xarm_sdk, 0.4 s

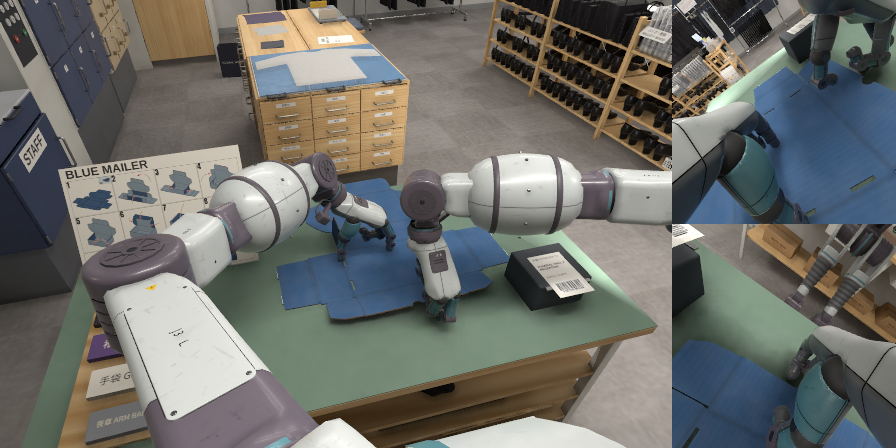R 627 -48 836, 29 1 -96, -96 -3 -29, 26, tips 24 26 133, 25 90 135, 9 54 93. L 801 46 841, 0 1 -100, -1 100 1, 69, tips 22 2 154, 19 -119 154, 9 -55 91. Base. Camera 89 253 1535, 76 -14 -64, -21 -98 -3
right.set_servo_cartesian([627.3, -48.1, 835.8, -163.0, -0.2, -88.3])
right.set_gripper_position(187)
right.move_thumb(24.3, 25.6, 133.3)
right.move_index(24.7, 90.1, 135.3)
right.move_middle(8.6, 54.3, 93.0)
left.set_servo_cartesian([800.7, 46.2, 840.7, 179.7, 0.3, -179.3])
left.set_gripper_position(492)
left.move_thumb(22.0, 2.3, 153.6)
left.move_index(18.9, -119.3, 153.5)
left.move_middle(8.8, -54.6, 91.4)
base.move(0.0, 0.0, 0.0)

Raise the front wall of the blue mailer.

right.set_servo_cartesian([649.1, -46.0, 830.4, -163.3, -0.1, -88.3])
right.set_gripper_position(190)
right.move_index(24.7, 89.8, 135.4)
right.move_middle(8.6, 54.2, 93.4)
left.set_servo_cartesian([798.1, 49.3, 822.0, 179.8, -0.2, -179.9])
left.set_gripper_position(477)
left.move_thumb(21.7, 0.9, 153.1)
left.move_index(21.5, -117.0, 154.4)
left.move_middle(8.8, -54.8, 91.4)
